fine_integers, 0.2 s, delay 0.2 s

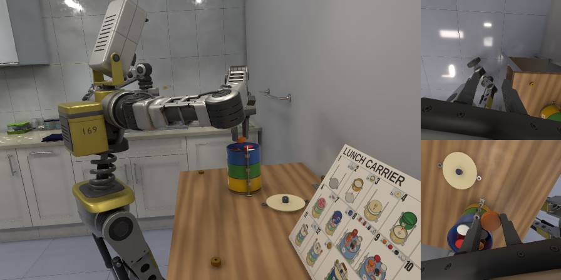R 364 -317 241, 0 0 -100, -100 5 0, 35. L 309 281 279, 1 0 -100, 72 -69 1, 43. Base. Camera -310 -1068 481, 57 79 -24, 80 -60 -6
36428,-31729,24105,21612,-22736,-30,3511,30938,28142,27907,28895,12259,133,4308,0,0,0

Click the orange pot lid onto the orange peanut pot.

36411,-31747,24114,21623,-22751,-11,2513,30932,28125,27910,28907,12263,124,4308,-1,2,1935
